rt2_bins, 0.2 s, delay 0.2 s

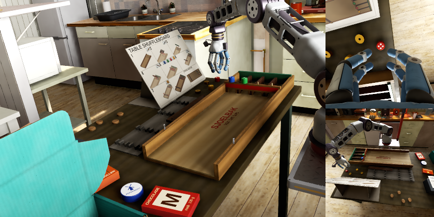R 895 -447 70, -1 1 -100, -22 -98 -1, 35, tips 19 -25 147, 18 25 147, -18 25 147, -18 -25 147. Base. Camera 227 961 543, 55 -74 -39, -82 -55 -12

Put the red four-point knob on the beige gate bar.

0 128 128 128 128 128 128 185 128 128 128 128 128 128 128 128 128 128 128 128 128 128 128
